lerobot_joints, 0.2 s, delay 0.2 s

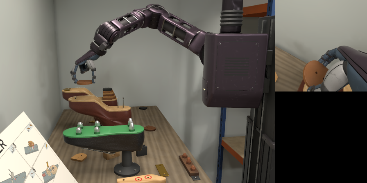R joints 125 32 -123 104 79 -56 74, 554 -85 282, 0 0 -100, 100 4 0, 54, tips 13 6 105, 20 72 105, 6 73 105, -9 35 47, -18 35 43. Torso joints 652. Base. Camera 229 853 456, 13 -97 -22, -99 -13 -1
{"j1.pos": 124.8, "j2.pos": 31.8, "j3.pos": -122.9, "j4.pos": 103.8, "j5.pos": 79.0, "j6.pos": -56.3, "j7.pos": 73.7, "grip.pos": 67, "thumb_x.pos": 12.7, "thumb_y.pos": 6.3, "thumb_z.pos": 104.7, "index_x.pos": 19.7, "index_y.pos": 72.5, "index_z.pos": 105.3, "middle_x.pos": 5.6, "middle_y.pos": 73.3, "middle_z.pos": 105.1, "ring_x.pos": -8.8, "ring_y.pos": 35.3, "ring_z.pos": 47.0, "little_x.pos": -18.2, "little_y.pos": 34.7, "little_z.pos": 43.3, "t1.pos": 652.4, "forward.pos": 0.0, "left.pos": 0.0, "turn_left.pos": 0.0}

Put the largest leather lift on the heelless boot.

{"j1.pos": 124.3, "j2.pos": 40.4, "j3.pos": -121.4, "j4.pos": 108.2, "j5.pos": 82.7, "j6.pos": -48.9, "j7.pos": 52.5, "grip.pos": 49, "thumb_x.pos": 14.4, "thumb_y.pos": 29.5, "thumb_z.pos": 101.6, "index_x.pos": 18.7, "index_y.pos": 59.9, "index_z.pos": 104.3, "middle_x.pos": 5.4, "middle_y.pos": 62.9, "middle_z.pos": 103.8, "ring_x.pos": -9.0, "ring_y.pos": 35.5, "ring_z.pos": 46.6, "little_x.pos": -17.5, "little_y.pos": 33.8, "little_z.pos": 43.9, "t1.pos": 652.0, "forward.pos": 0.0, "left.pos": 0.2, "turn_left.pos": 0.0}
